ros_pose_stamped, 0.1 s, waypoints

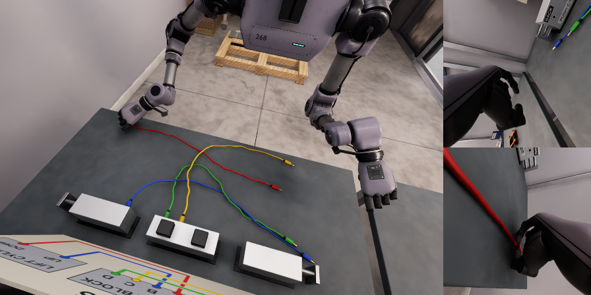R 259 -570 3, -3 -67 -74, 97 -21 15, 2, tips 15 34 107, 22 57 109, 5 43 70, -11 40 62, -27 38 56. L 433 384 163, 16 59 -79, -99 8 -14, 11, tips 16 -28 109, 23 -65 109, 5 -43 74, -11 -40 66, -27 -38 60. Base. Camera 780 -50 700, -60 -8 -79, -24 97 9
right_pose: {position: {x: 0.2590, y: -0.5696, z: 0.0032}, orientation: {x: 0.742, y: 0.567, z: -0.230, w: 0.275}}
right_gripper: {position: 0.0015}
right_thumb: {thumb_x: 0.0146, thumb_y: 0.0338, thumb_z: 0.1072}
right_index: {index_x: 0.0218, index_y: 0.0572, index_z: 0.1087}
right_middle: {middle_x: 0.0050, middle_y: 0.0433, middle_z: 0.0703}
right_ring: {ring_x: -0.0114, ring_y: 0.0402, ring_z: 0.0620}
right_little: {little_x: -0.0271, little_y: 0.0378, little_z: 0.0562}
left_pose: {position: {x: 0.4334, y: 0.3836, z: 0.1634}, orientation: {x: -0.656, y: 0.681, z: 0.167, w: 0.279}}
left_gripper: {position: 0.0113}
left_thumb: {thumb_x: 0.0155, thumb_y: -0.0281, thumb_z: 0.1088}
left_index: {index_x: 0.0226, index_y: -0.0653, index_z: 0.1094}
left_middle: {middle_x: 0.0050, middle_y: -0.0434, middle_z: 0.0740}
left_ring: {ring_x: -0.0113, ring_y: -0.0398, ring_z: 0.0662}
left_little: {little_x: -0.0270, little_y: -0.0375, little_z: 0.0596}
base: {forward: 0.0000, left: 0.0000, turn_left: 0.000}

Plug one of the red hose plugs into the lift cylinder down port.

right_pose: {position: {x: 0.2590, y: -0.5696, z: 0.0052}, orientation: {x: 0.745, y: 0.563, z: -0.228, w: 0.277}}
right_gripper: {position: 0.0010}
right_thumb: {thumb_x: 0.0167, thumb_y: 0.0417, thumb_z: 0.1037}
right_index: {index_x: 0.0213, index_y: 0.0493, index_z: 0.1045}
right_middle: {middle_x: 0.0050, middle_y: 0.0433, middle_z: 0.0673}
right_ring: {ring_x: -0.0114, ring_y: 0.0402, ring_z: 0.0593}
right_little: {little_x: -0.0271, little_y: 0.0378, little_z: 0.0545}
left_pose: {position: {x: 0.4330, y: 0.3839, z: 0.1632}, orientation: {x: -0.655, y: 0.683, z: 0.167, w: 0.278}}
left_index: {index_x: 0.0222, index_y: -0.0655, index_z: 0.1094}
left_middle: {middle_x: 0.0050, middle_y: -0.0434, middle_z: 0.0741}
left_ring: {ring_x: -0.0113, ring_y: -0.0398, ring_z: 0.0663}
base: {forward: 0.0001, left: 0.0000, turn_left: 0.000}
